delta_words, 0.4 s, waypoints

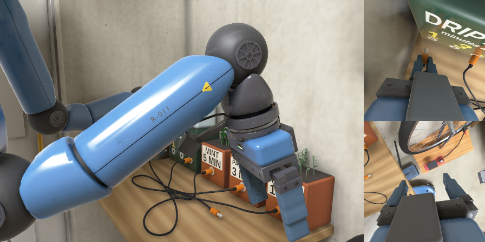R 130 213 414, 29 95 7, 24 0 -97, 94. L -84 342 1127, 24 91 33, 66 10 -75, 14. Base. Camera 396, 0 20 98, 100 0 0

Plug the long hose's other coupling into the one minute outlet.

R right 0 tipleft 1 L right 8 down 6 away 5 tipaway 1 cw 10 tipleft 1 close 14 B500500500
